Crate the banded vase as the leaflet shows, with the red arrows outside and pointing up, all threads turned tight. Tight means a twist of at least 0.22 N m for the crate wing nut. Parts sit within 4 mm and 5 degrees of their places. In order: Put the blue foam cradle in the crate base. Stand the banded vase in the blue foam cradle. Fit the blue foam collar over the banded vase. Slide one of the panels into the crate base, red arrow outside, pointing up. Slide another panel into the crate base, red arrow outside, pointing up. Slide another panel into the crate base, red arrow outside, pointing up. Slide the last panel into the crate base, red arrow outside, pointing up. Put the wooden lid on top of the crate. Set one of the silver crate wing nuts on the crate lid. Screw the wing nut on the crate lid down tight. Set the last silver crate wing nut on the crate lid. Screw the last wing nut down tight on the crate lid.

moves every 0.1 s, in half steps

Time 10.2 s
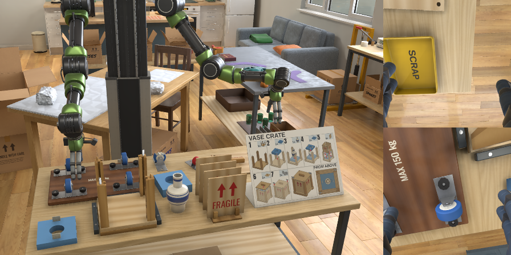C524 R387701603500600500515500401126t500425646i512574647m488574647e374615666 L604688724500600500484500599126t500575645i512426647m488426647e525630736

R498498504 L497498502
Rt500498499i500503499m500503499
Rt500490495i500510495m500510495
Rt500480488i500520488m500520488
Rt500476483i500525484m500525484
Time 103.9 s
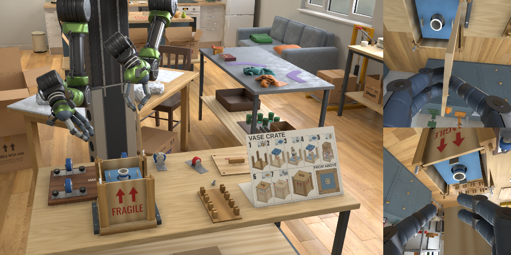C524 R408650569563577490503510599026t500478645i512521647m488521646e373648669 L451629587503589454598507521000t500508645i512492646m488491646e447620684

hold
hold
hold
hold
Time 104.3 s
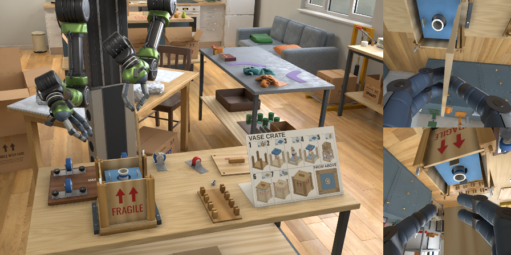C524 R407650569564577490503510599026t500478645i512521647m488521646e372648669 L450629587503589454598507520000t500509645i512492646m488491646e447619684

L516506507499496503500
L527516507499492505500
L536534507497490506500
L539548507497492506500
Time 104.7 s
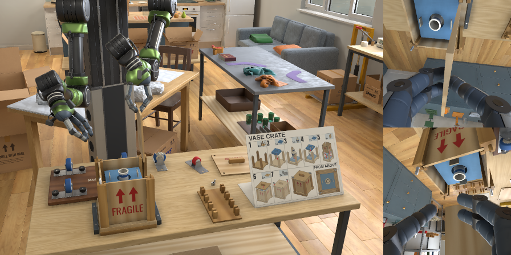C524 R407650569564577490503510599026t500478645i512521647m488521646e373648669 L453631587503588453597509524000t500509645i512492646m488491646e449621685

L529552506498494504500
L517548506
L508532505
hold
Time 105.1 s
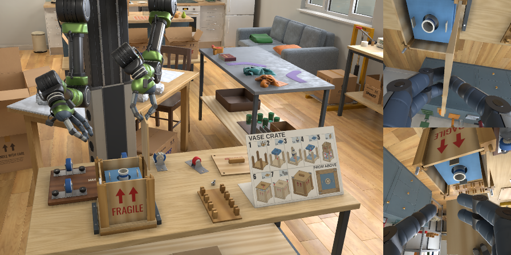C524 R407650569564577490503510599026t500478645i512521647m488521646e372648669 L457639588503588453596511526000t500509645i512492646m488491646e451624687

hold
hold
hold
Li500524486
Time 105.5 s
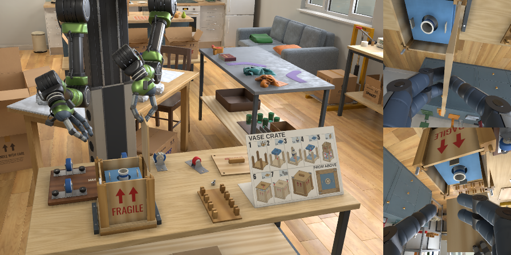C524 R407650569564577490503510599026t500478645i512521647m488521646e372648669 L457640588503588453596511526000t500509645i512492646m488491646e451624688

hold
hold
L500496504
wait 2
L500500504
L498504504498498501500
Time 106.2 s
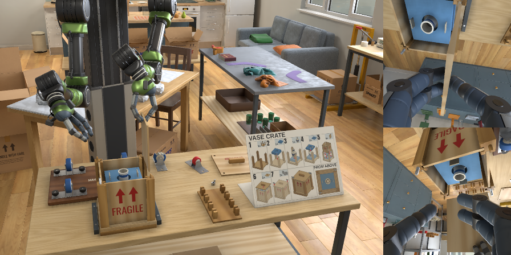C524 R407650569564577490503510599026t500478645i512521647m488521646e372648669 L457640588503588453596511526000t500509645i512492646m488491646e451624688

L498508504
L498512504
L498512504
L499514505
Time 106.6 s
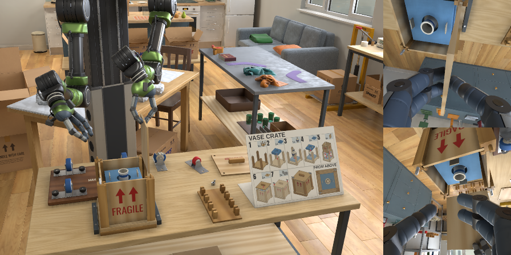C524 R407650569564577490503510599026t500478645i512521647m488521646e372648669 L456642588503588452596512527000t500509645i512492646m488491646e451625688

L500512507
L501512506
L500512504503500501500
L501512502
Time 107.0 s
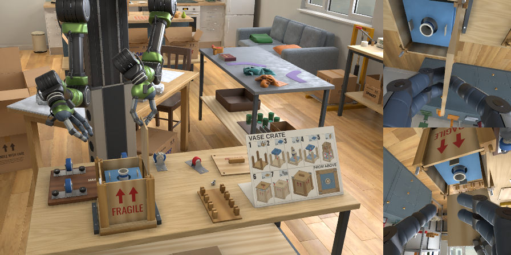C524 R407650569564577490503510599026t500478645i512521647m488521646e372648669 L456644588503588452596512527000t500509645i512492646m488491646e451626689

L502510499503500501500
L502506499503500501500
hold
hold
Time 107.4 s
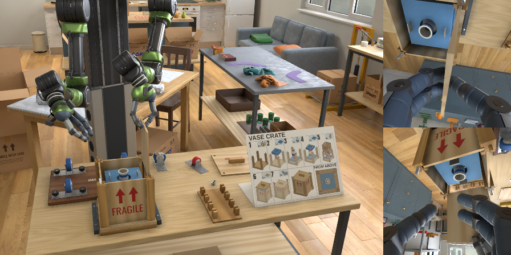C524 R407650569564577490503510599026t500478645i512521647m488521646e372648669 L456646588502589454596511527000t500509645i512492646m488491646e451625688

L500498504
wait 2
L502512499503500501500
L505530492505500501500
L506558490t500479490i500525486
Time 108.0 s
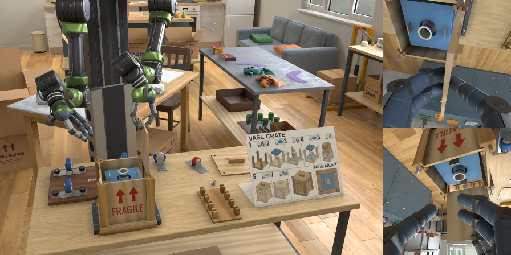C524 R407650569564577490503510599026t500478645i512521647m488521646e372648669 L457647587502589455596511527000t500509645i512492646m488491646e451624688

L503584494
L502608499
L500622504
L500628504500500500500
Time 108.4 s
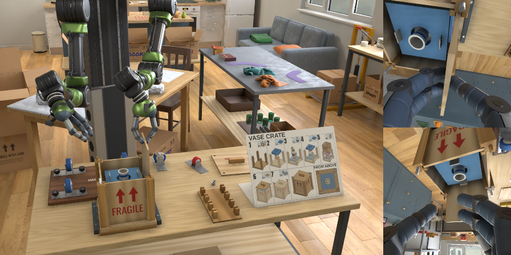C524 R407650569564577490503510599026t500478645i512521647m488521646e372648669 L457663585502590457596511527000t500509645i512493646m488491646e452626689

L500628504
L500610504
L500584504
L500560504
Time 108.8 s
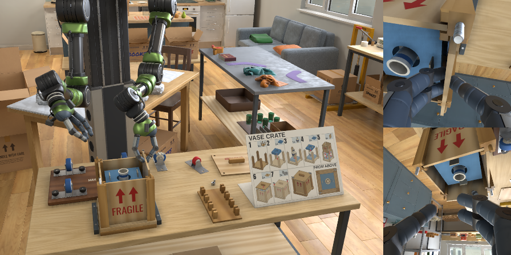C524 R407650569564577490503510599026t500478645i512521647m488521646e372648669 L457682586502590457595511528000t500509645i512493646m488491646e452627691

L500542504
L500526504
hold
hold
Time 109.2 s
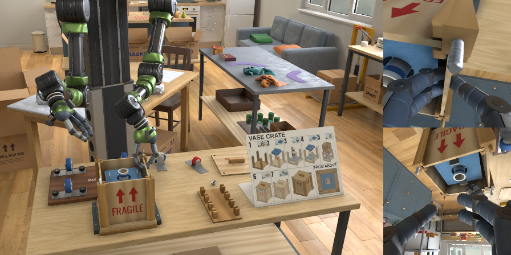C524 R407650569564577490503510599026t500478645i512521647m488521646e372648669 L457688586502590457596511528000t500509645i512493646m488491646e452627690

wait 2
Lt500486494i500516492m500513494
Lt500497499i500504499m500503499
Lt500501500i500499500m500499500
Lt500502500i500498500m500498500
Lt500503500i500497500m500497500
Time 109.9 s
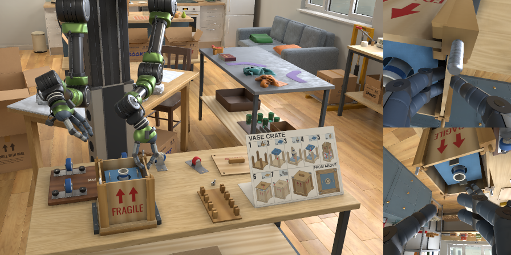C524 R407650569564577490503510599026t500478645i512521647m488521646e372648669 L457688586502590457596511527004t500512646i512491647m488489646e452627690

Lt500505500i500495500m500495500
Lt500505500i500494500m500495500
Lt500503500i500496500m500497500
hold
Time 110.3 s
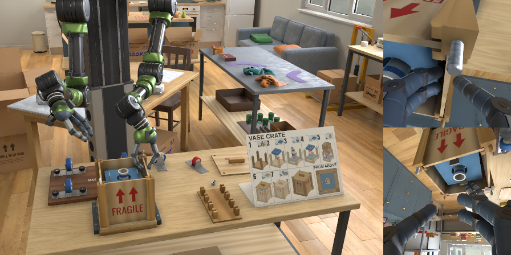C524 R407650569564577490503510599026t500478645i512521647m488521646e372648669 L457688586502590457596511527014t500516646i512485647m488485646e452627690

hold
L501492502
L501472502
L501452502
L500440504
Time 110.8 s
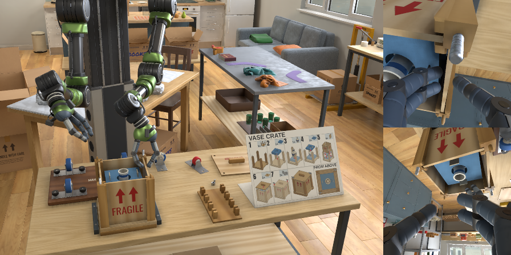C524 R407650569564577490503510599026t500478645i512521647m488521646e372648669 L457685586502590457596511528014t500516646i512485647m488485646e452627691

L500442504
L500460504
hold
hold
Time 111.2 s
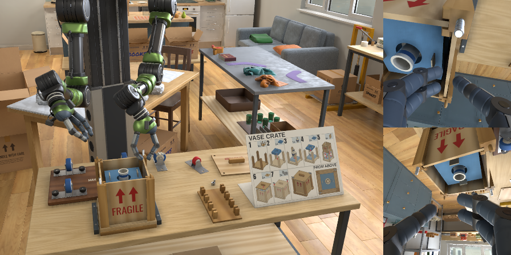C524 R407650569564577490503510599026t500478645i512521647m488521646e372648669 L457678586502590457596511527014t500516646i512485647m488485646e452627691

hold
hold
L513488522500494500500t500506500i500494500m500494500
L526478545503488501500t500514500i500485500m500486500
L549466576504480500500t500514500
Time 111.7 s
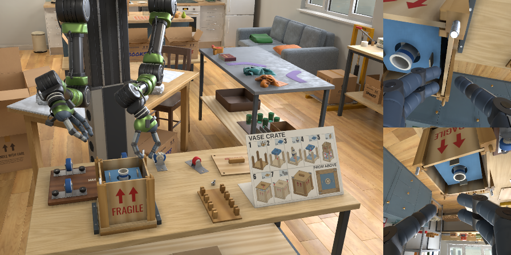C524 R407650569564577490503510599026t500478645i512521647m488521646e372648669 L459677588503590457595511530023t500521646i512481647m488481646e453629693

L565460599504472500500m500490500
R500498504 L581460615504466500500
L593464622504464500500
L601476624499466498500
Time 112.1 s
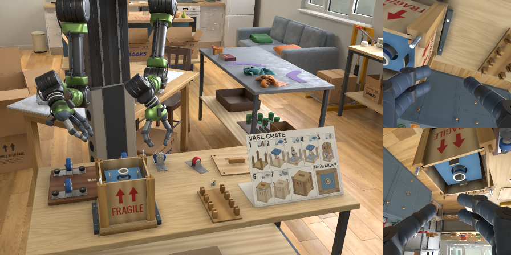C524 R407650569564577490503510599026t500478645i512521647m488521646e372648669 L470670604510591460589510545043t500531646i512471647m488471646e457636703

L609492622494468497500
L611514618492468498500
L614530614494466497500
L612546608497462499500
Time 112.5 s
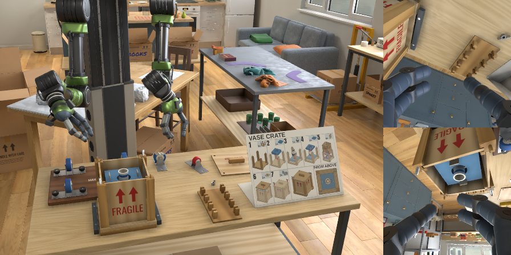C524 R407650569564577490503510599026t500478645i512521647m488521646e372648669 L485670621517590459581511558043t500531646i512471647m488471646e462644718

L612558604499458503500
L609568598500454504500
L607574595501452506500
L606578593504450507500
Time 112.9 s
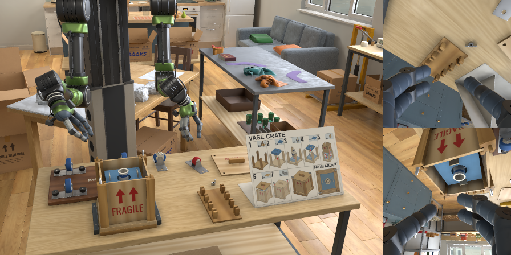C524 R407650569564577490503510599026t500478645i512521647m488521646e372648669 L506681639525590464562513577043t500531646i512471647m488471646e466647729

L607578595505448509500
L607578595506448510500
L607578595507446512500
L606578593508446514500
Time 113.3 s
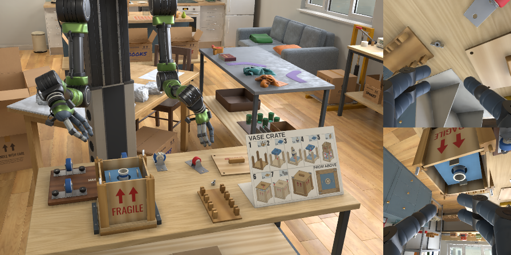C524 R407650569564577490503510599026t500478645i512521647m488521646e372648669 L521693653528592473540514590043t500531646i512471647m488471646e469648733

L606578593510446513500
L606578593513446513500
L606578593515446517500
L607574590517446518500
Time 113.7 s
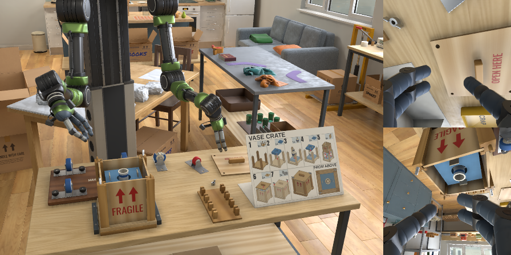C524 R407650569564577490503510599026t500478645i512521647m488521646e372648669 L540707670526596489507509599043t500531646i512471647m488471646e476646730

L602572586518450519500
L585560573515460514500
L564544558510472508500
L538526538505484504500
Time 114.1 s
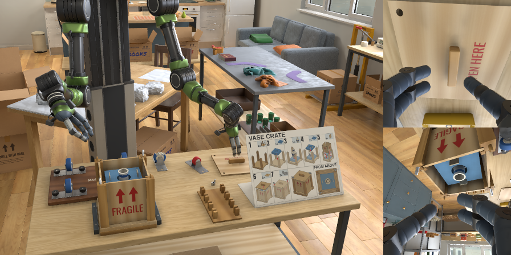C524 R407650569564577490503510599026t500478645i512521647m488521646e372648669 L553717681519598502484501599043t500531646i512471647m488471646e489641723

hold
L505502509
hold
hold
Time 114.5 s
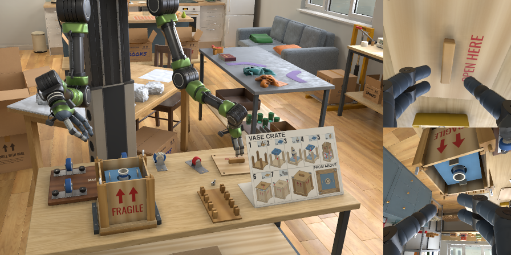C524 R407650569564577490503510599026t500478645i512521647m488521646e372648669 L557720685517598504479500598043t500531646i512471647m488471646e491640723

hold
hold
hold
L497500499
hold
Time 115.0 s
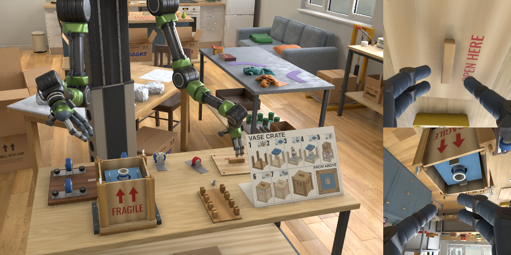C524 R407650569564577490503510599026t500478645i512521647m488521646e372648669 L556720684517598504479499598043t500531646i512471647m488471646e491640723

hold
hold
hold
L499518503t500494500i500505500m500505500
L498536504497500499500
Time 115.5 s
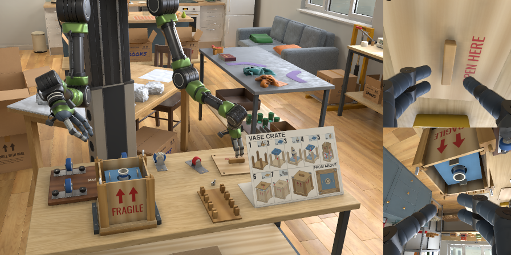C524 R407650569564577490503510599026t500478645i512521647m488521646e372648669 L556721684517598504479500598039t500529646i512472647m488472646e491640723

L498546504i500505500
L498544504t500494500i500505500m500505500
L499538503t500494500i500505500m500504500
L499532503i500505500m500504500
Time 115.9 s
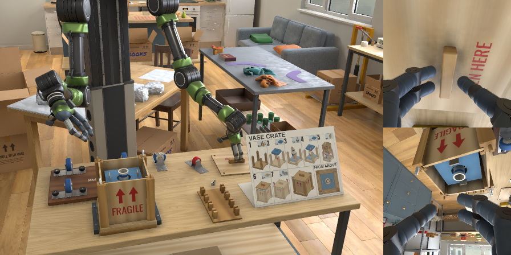C524 R407650569564577490503510599026t500478645i512521647m488521646e372648669 L556729684518598503479500598026t500521646i512478647m488478646e493639721

L499520503t500494500i500505500m500504500
L498510501t500494500i500505500m500504500
Lt500494500i500505500m500504500
Lt500494500i500505500m500504500
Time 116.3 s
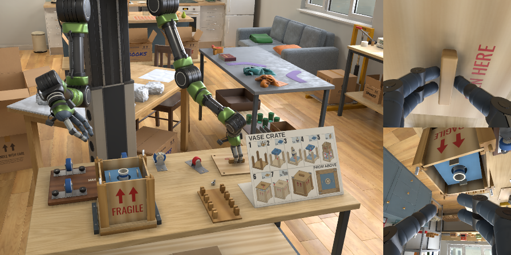C524 R407650569564577490503510599026t500478645i512521647m488521646e372648669 L556731684518598503479501598016t500516646i512483647m488482646e494638720

Lt500500499i500505500m500504500
Li500500499m500504500
Lt500493497i500504498m500503499
Lt500482493i500511495m500509496
Lt500474488i500518493m500515493
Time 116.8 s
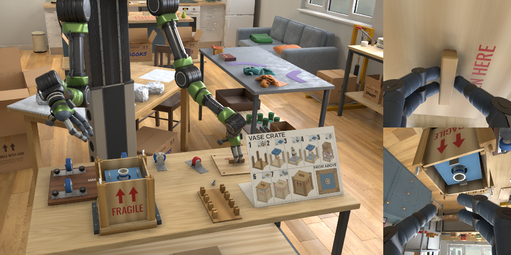C524 R407650569564577490503510599026t500478645i512521647m488521646e372648669 L556731684518598503479501598013t500515645i512484646m488484646e494638720

Lt500473486i500521491m500519492
R499500510502504499500 L499490503
R499504522504508500500 L499476503t500475487i500522491
R498512540510518501500 L490454494500506500500m500520492
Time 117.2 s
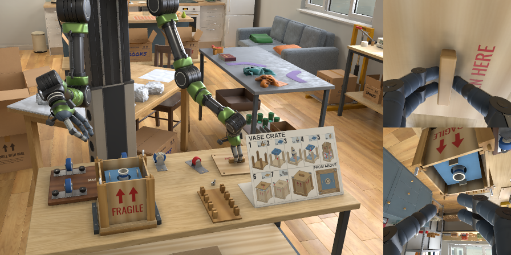C524 R407650570564577490504509599026t500478645i512521647m488521646e372649670 L556730684517598503479501598012t500513645i512484646m488484646e494639720

R499518561514528501500 L473430478500516500500
R500524579519540501500 L452410461500532500500
R500530595521552500500 L432394443499548498500
R501532604522558501500 L418388432498562497500
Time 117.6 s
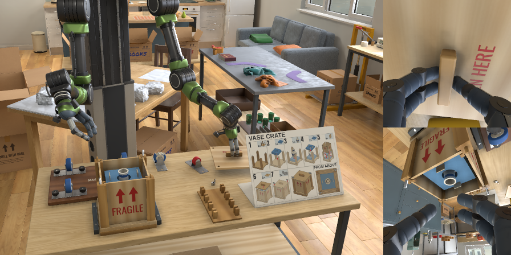C524 R408654581561578485524500597026t500478645i512521647m488521646e373650683 L551717679518598500493501600012t500513645i512484647m488484646e486643724

R500534607522562501500 L413386426495572496500
R501534608515562503500 L412386424495578496500
R501536608509558504500 L410386423498580497500
R501536608504552507500 L410386423501580497500
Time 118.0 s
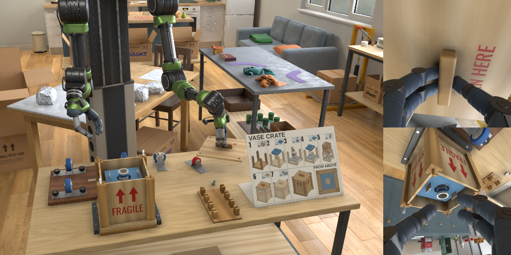C524 R408660598552581473556491583026t500478645i512521647m488521646e368648704 L537699666518598491534503594012t500513645i512484647m488484646e476646728

R499534609496544509500 L410386423504580500500
R499534609488532512500 L409386421505580501500
R498534608480520514500 L408388419505582501500
R498534608475504517500 L406394416504584502500
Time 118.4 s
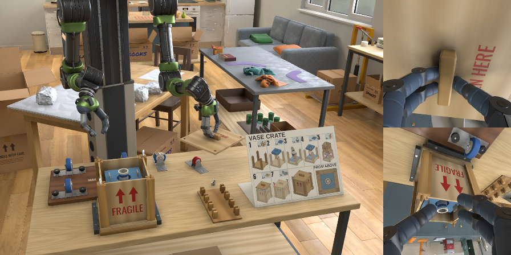C524 R408665613542582462571497570026t500478645i512521647m488521646e350641719 L524684654514598487567501574012t500513645i512484647m488484646e472646726

R497534606471486517500 L403402413503588501500
R498532599468472517500 L398416409501590502500
R498528587471464514500 L390434404500590500500
R499522570477464511500 L385456398500590500500
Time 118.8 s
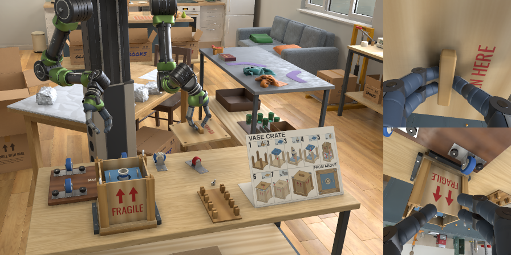C524 R407672631537579451564517575026t500478645i512521647m488521646e322630714 L506667638504599484596500528012t500513645i512484647m488484646e469644720

R500516551483468507500 L383474395498592501500
R500510535489478504500 L382488393498592501500t500476488m500521490
L382496393498590501500
L379500393498588501500
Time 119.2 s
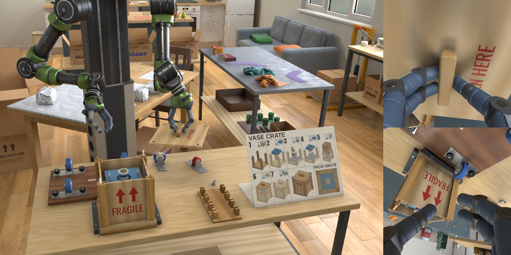C524 R407674637542576450552525582026t500478645i512521647m488521646e311625704 L487665620496599484597500477012t500513645i512484647m488484646e465642713

L379502393498586501500
R500500504500498500500 L379500393498584501500
L379502393497582502500
L381502392497578502500
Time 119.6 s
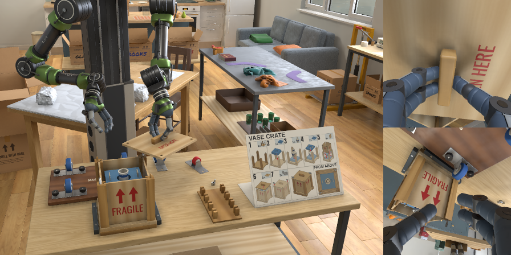C524 R407674638542576450551526582026t500478645i512521647m488521646e310624704 L470665604490599487580500439012t500513645i512484647m488484646e461636703

R500498504 L381502392498574504500
L381502392499570503500
L383502395499566503500
L398508409498554501500
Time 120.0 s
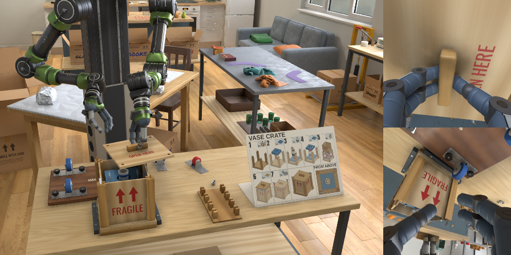C524 R407674638542576450551525582026t500478645i512521647m488521646e310624704 L448666584485599494544501410012t500513645i512484647m488484646e456625688

L424516433497538502500
L453520460
L478514483498510501500
hold
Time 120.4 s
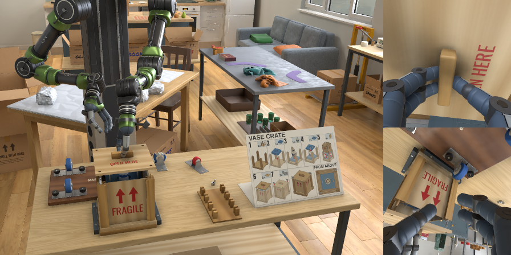C524 R407674638542576451551525582026t500478645i512521647m488521646e310624703 L438669574484599496528500404012t500513645i512484647m488484646e453617680

L499500503
hold
hold
hold
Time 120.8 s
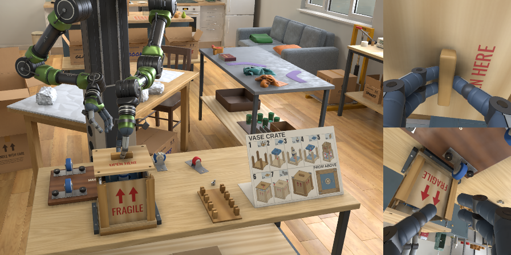C524 R407674638542576451551525582026t500478645i512521647m488521646e310624704 L438670574483599496527500404012t500513645i512484647m488484646e453616680

hold
hold
L503496505
Lt500477489i500522490
hold
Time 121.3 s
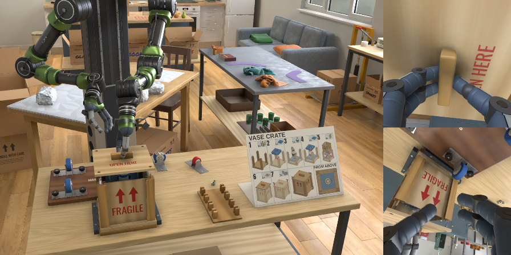C524 R407674638542576451551525582026t500478645i512521647m488521646e310624704 L438670574483599496527500404012t500513645i512484647m488484646e453616680

L500496504
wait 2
L499498503
L501502502501500502500
L501506502
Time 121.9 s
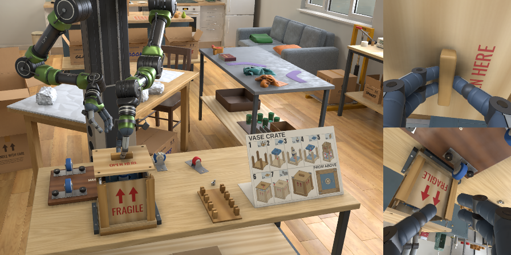C524 R407674638542576451551525582026t500478645i512521647m488521646e310624704 L438670574483598496527501404012t500513645i512484646m488484646e453616680

L501510502503498501500
L501510502
L501512502503500501500
L502512503503500501500
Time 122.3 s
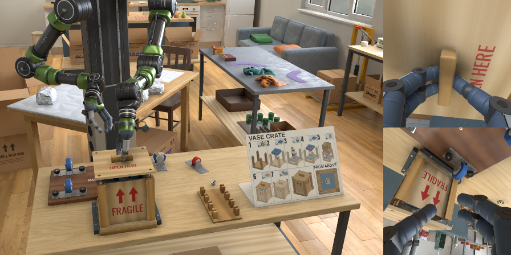C524 R407674638542576451551525582026t500478645i512521647m488521646e310624704 L438672574483598497528502404012t500513645i512484646m488484646e453615679

L502512503
L502512503
L501512502
L502512503
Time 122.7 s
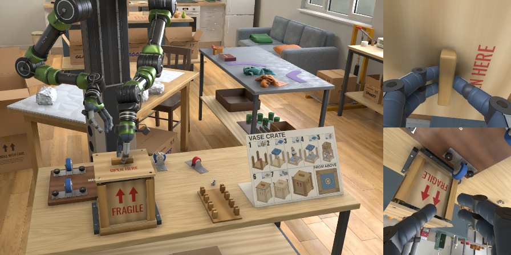C524 R407674638542576451551525582026t500478645i512521647m488521646e310624704 L438675574483598498528503404012t500513645i512484646m488484646e453614678

L500510504
L500510504
L500512504
L499512503
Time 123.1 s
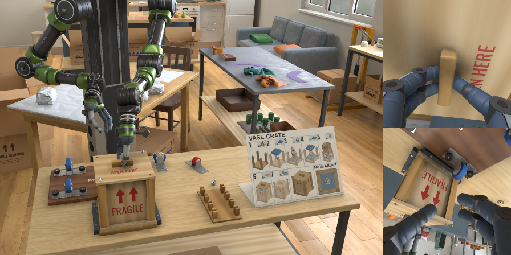C524 R407674638542576451551525582026t500478645i512521647m488521646e310624704 L438677574483598498528503404012t500513645i512484646m488484646e453614678

L499508503
hold
hold
hold
L501496502
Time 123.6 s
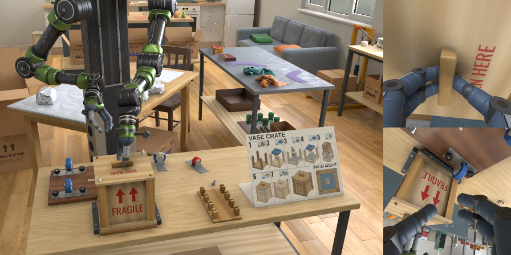C524 R407674638542576450551525582026t500478645i512521647m488521646e310624704 L438678574483598498528503404012t500513645i512485646m488484646e453614678

hold
hold
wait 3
L500496504
hold
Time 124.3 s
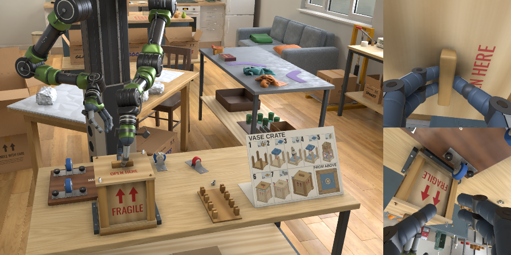C524 R407674638542576451551525582026t500478645i512521647m488521646e310624704 L438678574483598498528503404012t500513645i512485646m488484646e453613677

L500498504t500481492i500519492m500518492
R502506511501500502500 L500500504t500492497i500508497m500508497
R505514520505500504500 Lt500501500i500499500m500499500
R508528533509500507500 L503486505t500502500i500498500m500498500
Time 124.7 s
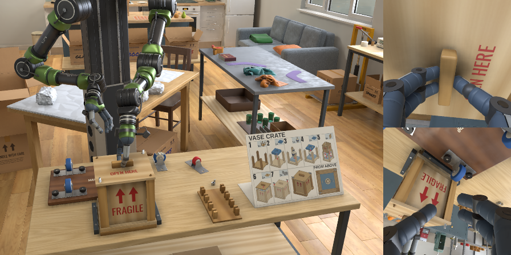C524 R407675639541577451550525583026t500478645i512521647m488521646e310624701 L438678574483598498528503404015t500515645i512483647m488483646e453614678

R511538542513500511500 L507466508t500503500i500497500m500497500
R514550555518500515500 L534458526502496499500t500503500i500496500m500496500
R517560564523500519500 L569462550501490497500t500510500i500492500m500491500
R519566572527500522500 L603478572502484496500m500494500
